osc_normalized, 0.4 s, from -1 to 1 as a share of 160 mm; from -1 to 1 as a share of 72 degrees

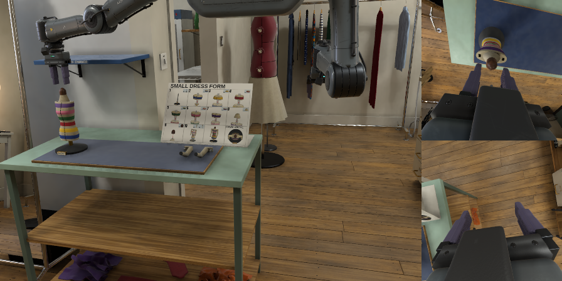R 429 -220 1048, 50 0 -87, 0 -100 0, 94. L 222 856 1123, 0 -1 -100, 1 -100 1, 43. Base. Camera -1108 -213 1327, 91 28 -30, 28 -96 -4

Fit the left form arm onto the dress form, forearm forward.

[0.000, 0.000, 0.000, 0.000, 0.000, 0.000, -1.00, -0.030, 0.055, 0.036, 0.030, 0.024, -0.030, 0.08, 0.000, 0.000, 0.000]
